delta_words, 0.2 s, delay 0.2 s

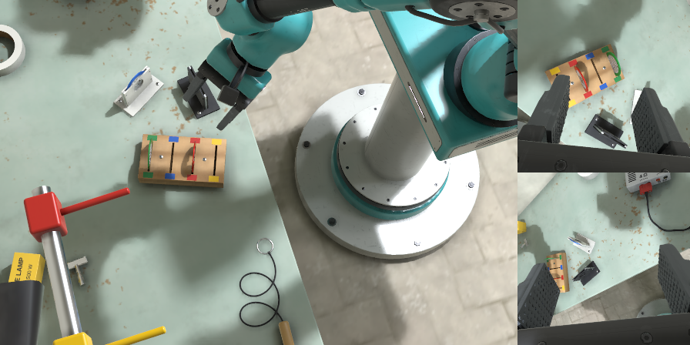R -48 941 911, -69 68 -25, 3 37 93, 94. L -39 1064 526, -54 76 -37, -77 -26 59, 60. Camera 1287, 3 93 36, 100 -4 0

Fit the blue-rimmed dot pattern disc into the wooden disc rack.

R right 0 tipaway 0 L left 68 down 36 away 66 tipnear 5 ccw 1 tipright 4
